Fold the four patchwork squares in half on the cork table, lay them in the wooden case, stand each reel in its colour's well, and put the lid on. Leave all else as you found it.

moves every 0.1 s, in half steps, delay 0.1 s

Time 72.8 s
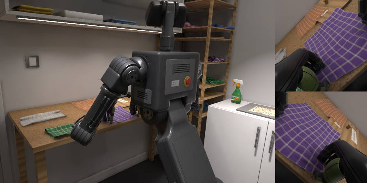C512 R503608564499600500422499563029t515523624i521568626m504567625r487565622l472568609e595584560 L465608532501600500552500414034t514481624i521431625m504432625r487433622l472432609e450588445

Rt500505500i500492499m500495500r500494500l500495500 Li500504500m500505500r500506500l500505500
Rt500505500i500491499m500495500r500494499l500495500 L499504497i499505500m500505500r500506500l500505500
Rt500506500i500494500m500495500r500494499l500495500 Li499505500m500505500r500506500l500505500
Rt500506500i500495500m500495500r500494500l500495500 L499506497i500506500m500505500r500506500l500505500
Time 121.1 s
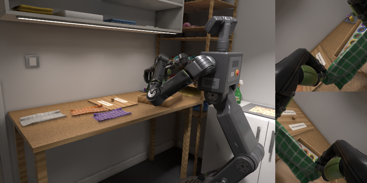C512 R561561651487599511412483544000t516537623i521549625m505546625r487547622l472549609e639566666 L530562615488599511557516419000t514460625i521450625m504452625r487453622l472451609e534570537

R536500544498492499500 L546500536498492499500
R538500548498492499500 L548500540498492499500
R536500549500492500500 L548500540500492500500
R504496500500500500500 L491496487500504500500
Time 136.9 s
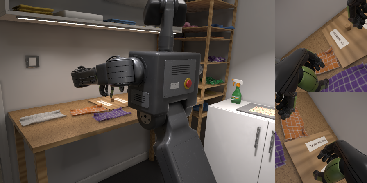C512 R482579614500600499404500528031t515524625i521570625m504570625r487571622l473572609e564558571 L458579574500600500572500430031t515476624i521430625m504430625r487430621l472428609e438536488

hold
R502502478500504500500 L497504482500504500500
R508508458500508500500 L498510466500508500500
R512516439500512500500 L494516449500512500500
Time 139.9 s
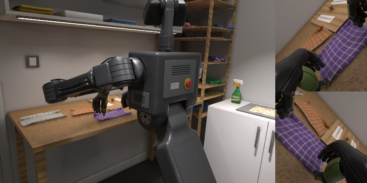C512 R490599570500600500418500557031t515524625i521570625m504570625r487571622l473572609e580580554 L454599539500600500546500411031t515476624i521430625m504430625r487430621l472428609e419548454

R501528498 L501528498
R499518497 L501518498
R499508497
hold
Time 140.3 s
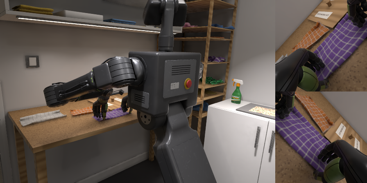C512 R490605570500600500418500557031t515524625i521570625m504570625r487571622l473572609e582582551 L454606538500600500546500411031t515476624i521430625m504430625r487430621l472428609e420551454

R501498498 L501498498
L501498498
hold
R501500498 L501500498
R501504498 L501504498
R501506498 L501506498
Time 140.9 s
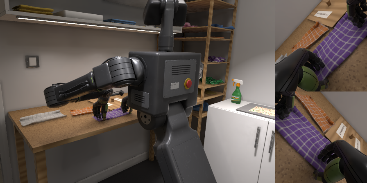C512 R489606570500600500418500557031t515524625i521570625m504570625r487571622l473572609e582582551 L454607538500600500546500411031t515476624i521430625m504430625r487430621l472428609e420552454

R501506498 L501504498
R501504498 L501504498
R501504498 L501506498
R501506498 L501506498
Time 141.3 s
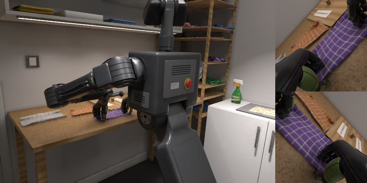C512 R489608570500600500418500557031t515524625i521570625m504570625r487571622l473572609e583582551 L454608539500600500546500411031t515476624i521431625m504430625r487430621l472428609e421552454

R501508498 L502506497498500499500
L502508497
R501506498
Li500499500
hold
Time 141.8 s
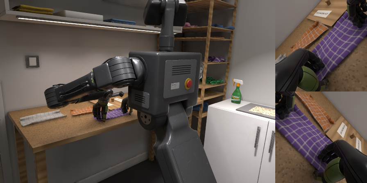C512 R489608570500600500418500557031t515523624i521569625m504570625r487571622l473572609e583582551 L454608539500600500546500411031t515476624i521431625m504430625r487430621l472428609e421553454

L500506496
hold
Lt500500501m501499501
Rt500501500i500501500 Li500499501
Rt500505500i500496500m500495500r500494500l500496500 Lt500496501i500503501m500504501r500505500l500505500
Lt500494500i500504500m500505500
Rm500495500r500494500l500495500 Lt500493500i500506500m500505500l500505500
Rt500506500i500496500m500495500r500494500l500495500 Lt500492499i500507499m500506499r500505500l500505500
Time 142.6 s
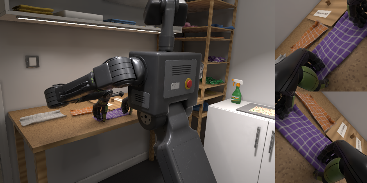C512 R490608570500600500418500557027t515524625i521566625m504566625r487566622l473569609e582582551 L454608539500600500546500411027t515475625i521432626m504433626r487434621l472432609e421553453

Rt500506500i500496500m500495500r500494500l500495500 L499506497t500492499i500506500m500505500r500505500l500505500
Rt500507499i500496500m500495500r500494500l500494500 L498506499t500491499i500506500m500505500r500505500l500505500
R500506500t501508499i500496500m500495500r500494499l500494500 Li500505500m500505500r500505500l500505500
Rt501509499i500496500m500495500r500494499l500494500 Lt500494500i500506500m500505500r500505500l500505500
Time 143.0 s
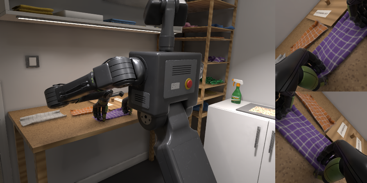C512 R490607570500600500418500557021t514526625i521562625m504560625r487559622l472563610e582582551 L454608539500600500546500411013t515468625i521439626m504440625r487439621l472438609e421553454

R500504500i500496500m500495500r500494500l500494500 Lt500495500i500506500m500505500r500505500l500505500
Rt500509499i500495500m500495500r500495500l500494500 Lt500495500i500506500m500505500r500505500l500506500
Rt500508499i500495500m500495500r500495500l500494500 L502508494t500494500i500502499m500505500r500505500l500506500
Rt500508499i500495500m500494500r500494500l500494500 Lt500494500m500506500r500505500l500506500
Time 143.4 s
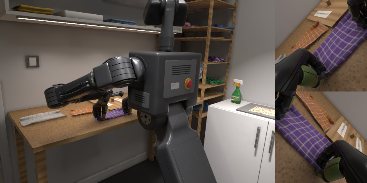C512 R489607570500600500418500557010t515531625i521557625m504555626r487552622l472555610e582582551 L454608539500600501546501411003t515462625i521443627m504445626r487445622l472444609e421553454

Rt500507500i500495500m500494500l500494500 Lt500493499m500506499r500505500l501506500
Rt500507500i500494500m500494500 L502506494t500492499m500501499r500505500
R504506498t500507499i500494499m500500499 Lt501490496i500506498m500503498r500503500l500501500
R504508498t500509499i500494498 Lt502477491i499513496m500506497
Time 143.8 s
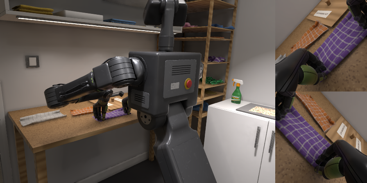C512 R489607570499600500418499557000t515536626i521552626m504550626r487547622l472549610e582582551 L454608539500600500546500411001t515460626i521442626m504447626r487451622l473451610e421553454

Rt500509499 Lt504467482i498520492m501510495
Rt500507499i499497499m500499500 Lt505466481i498521491m501511495
R500506500t501516494i498491497m500496499 L500508496
Rt503529486i498484493m501492496
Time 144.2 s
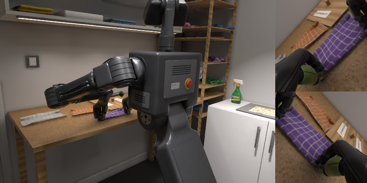C512 R489607570499600500418500557000t515539626i522552626m504551625r487547622l472548610e583582551 L455608539500600500546500411000t513456624i517443626m504447625r487452622l472450610e421553454

R502506501t505538479i498478490m501490495
hold
Rt504534481i494481491
Ri497480490
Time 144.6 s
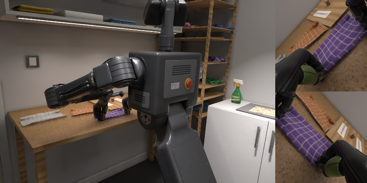C512 R489608570499600500418499557000t514543624i521550625m504549624r487547622l472548610e582583551 L455608539500600501546500411000t513456624i517443626m504447625r487452622l472450610e421553454

L498506496
R503506499
hold
Rt505534482
R503506502499500497500
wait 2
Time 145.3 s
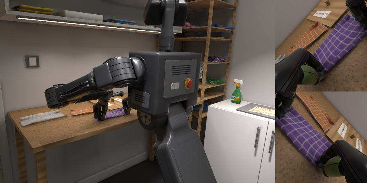C512 R489608570499600500418500557000t514543624i521550626m504549625r487547622l472548610e582583551 L455608539500600500546500411000t513456624i517443626m504447625r487452622l472450610e421553454

hold
Rm501490495 L498508496
hold
hold
hold
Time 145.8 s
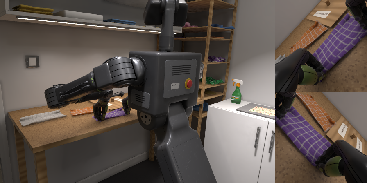C512 R489608570500600500417500556000t514544624i521551626m502549625r487547622l472548610e582582551 L455608539500600501546500411000t513456624i517443626m504447625r487452622l472450610e421553454

R501494503 L495496497
R500480504501500498500 L494482498
R497462505 L494462501500498500500
R497448505 L494450501500496500500
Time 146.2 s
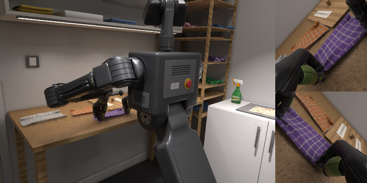C512 R489605571500600500417500556000t514544624i521551626m502549625r487547622l472548610e581582551 L454606539500600500546499411000t513456624i517443626m504448625r487452622l472450610e421552454

R497442505500498500500 L494446501
R496444510 L495446504
R494444513500498500500 L496446507499498502500t506467482
R494446513500496500500 L496448510499496502500e495470516
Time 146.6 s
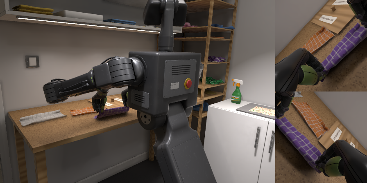C512 R488593573500600500417500556000t514544624i521551626m502549625r487547622l472548610e577579556 L452594540500600500548500412000t513456624i517443626m504448625r487452622l472450610e419547455

R495446516 L496448510500496500500e497468517
R495446518501496498500 L498448511
R496448521503496499500 L500448512500496500500
R497452524502496501500 L502450515502494501500
